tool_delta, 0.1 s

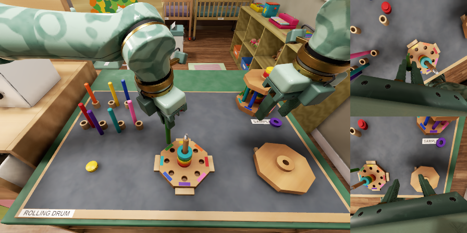R 226 250 251, -3 99 14, 98 0 21, 51. L -19 292 260, 13 99 12, 66 0 -75, 13. Base. Head 0 46. Camera 440, 0 72 69, 100 0 0

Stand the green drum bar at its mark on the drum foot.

R500500500 L498516509499500500487 B500500500
